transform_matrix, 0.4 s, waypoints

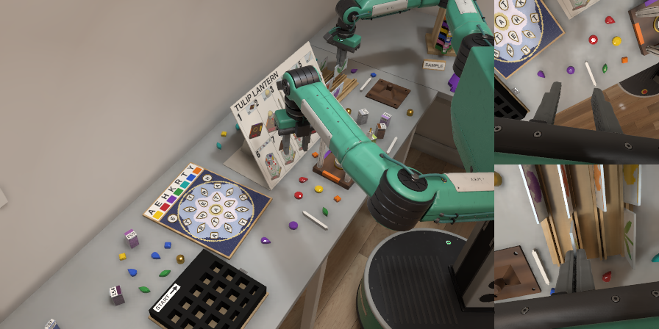R 397 -570 106, 0 0 -100, 79 -61 0, 2. L 607 33 262, 0 1 -100, -97 -24 0, 40. Base. Camera 719 954 1176, 1 -68 -73, -100 -1 -1
right matrix: 0.614 0.789 -0.001 0.397 0.789 -0.614 0.003 -0.570 0.001 -0.003 -1.000 0.106; gripper: 0.002
left matrix: 0.244 -0.970 0.002 0.607 -0.970 -0.244 0.012 0.033 -0.011 -0.005 -1.000 0.262; gripper: 0.040
base: 0.000 0.000 0.000

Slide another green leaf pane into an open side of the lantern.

right matrix: 0.614 0.789 -0.004 0.376 0.789 -0.614 0.003 -0.481 0.000 -0.005 -1.000 0.220; gripper: 0.000
left matrix: 0.244 -0.970 0.002 0.607 -0.970 -0.244 0.011 0.033 -0.011 -0.004 -1.000 0.262
